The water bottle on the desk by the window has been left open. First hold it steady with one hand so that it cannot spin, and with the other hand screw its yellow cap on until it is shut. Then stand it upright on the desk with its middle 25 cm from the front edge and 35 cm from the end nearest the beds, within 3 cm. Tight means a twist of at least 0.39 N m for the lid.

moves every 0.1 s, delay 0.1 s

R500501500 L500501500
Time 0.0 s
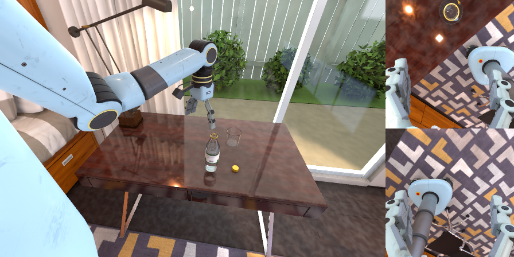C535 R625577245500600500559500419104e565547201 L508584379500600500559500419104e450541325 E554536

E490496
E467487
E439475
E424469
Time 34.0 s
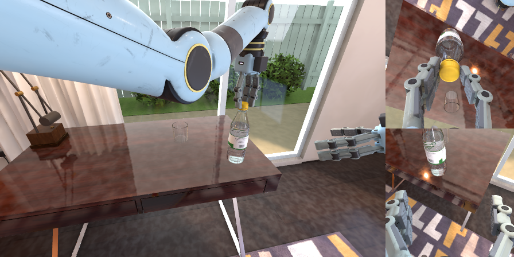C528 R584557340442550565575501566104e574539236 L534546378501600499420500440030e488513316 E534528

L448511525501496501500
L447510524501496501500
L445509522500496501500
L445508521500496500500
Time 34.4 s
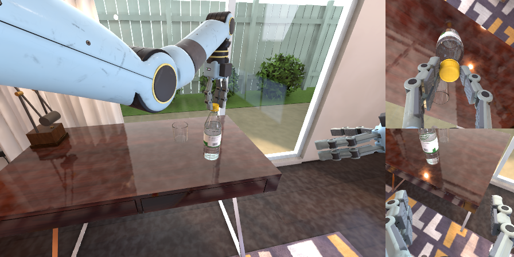C528 R584557340442550565575501567104e575539236 L513550388500600500424500435030e475518321 E534528

L444507520500496500500
L444505519500496500500
L443504517500496501500
L442503515500496501500
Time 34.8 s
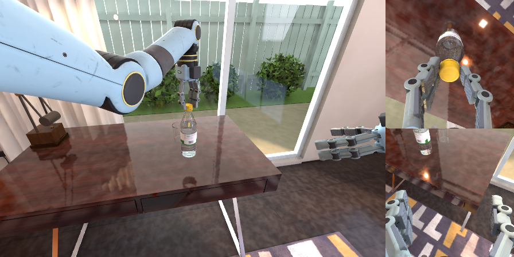C528 R584557340442550565575501567104e575539236 L490553396500600500427500431030e460519325 E534528

L442502514501496500500
L442502513501497500500
L442502512500497500500
L442502511500496501500
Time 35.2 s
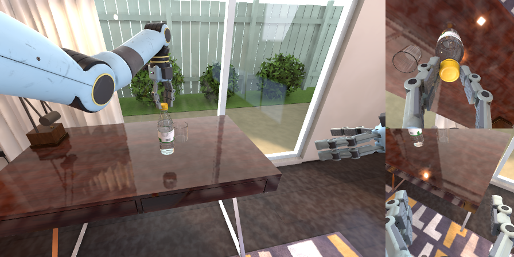C528 R584557340442550565575501567104e575539236 L464555403500600500431500428030e445518327 E534528

L441502509500496501500
L441502508501496500500
L440501505500496500500
L440501503500496500500
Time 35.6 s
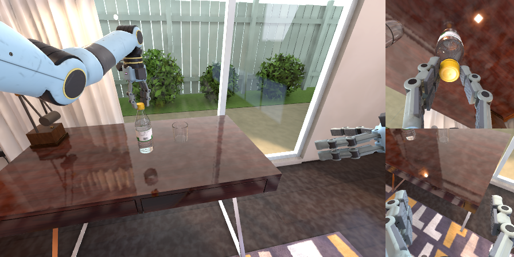C528 R584557340442550565575501567104e575539236 L443556406500600500435500424030e431515328 E534528

L441501500500496501500
L441501498501496501500
L441501495501496501500
L441501493500496500500
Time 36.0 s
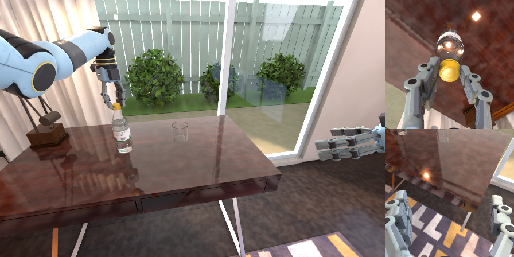C528 R584557340442550565575501567104e575539236 L415557406500600500440500420030e418511326 E534528

L443502491500496500500
L448502491500496501500
L458504493500497501500
L470506495500498500500
